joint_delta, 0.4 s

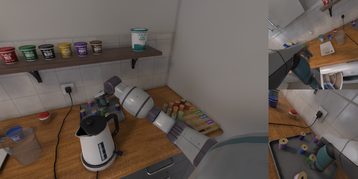R joints 46 36 -22 90 41 -75 7, 791 -317 56, 0 0 -100, 98 22 0, 18, tips 21 31 153, 23 84 155, 9 54 92. L joints 9 66 34 134 72 -98 29, 447 455 326, 0 0 -100, -100 0 0, 119, tips 21 14 152, 30 -130 154, 6 -130 154. Torso joints 553. Base. Head -39 32. Camera 118 -57 632, 66 -54 -52, -64 -77 0

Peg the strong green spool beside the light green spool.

R498500500504495498507482t501507499i502493499m500500500 B500500500
